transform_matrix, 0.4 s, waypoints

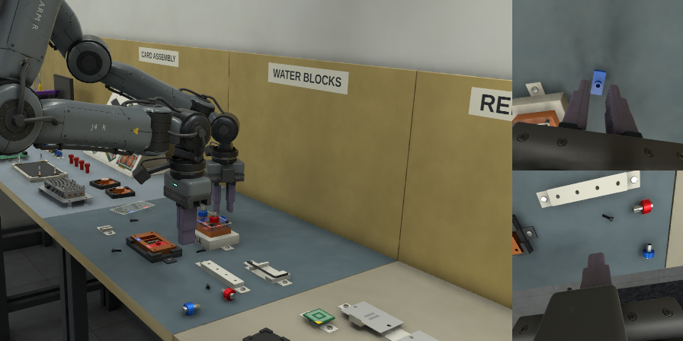R 255 -191 104, 0 0 -100, -1 -100 0, 0. L 529 86 40, 0 0 -100, 94 -33 0, 24. Base. Camera -278 -1084 505, 59 76 -25, 79 -61 3
right matrix: 1.000 -0.009 -0.001 0.255 -0.009 -1.000 0.002 -0.191 -0.001 -0.002 -1.000 0.104; gripper: 0.000
left matrix: 0.332 0.943 -0.003 0.529 0.943 -0.332 0.004 0.086 0.002 -0.004 -1.000 0.040; gripper: 0.024
base: 0.000 0.000 0.000

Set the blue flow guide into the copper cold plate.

right matrix: 1.000 -0.010 -0.002 0.255 -0.010 -1.000 0.003 -0.191 -0.002 -0.003 -1.000 0.104
left matrix: 0.331 0.944 -0.001 0.529 0.944 -0.331 0.004 0.087 0.003 -0.003 -1.000 0.022
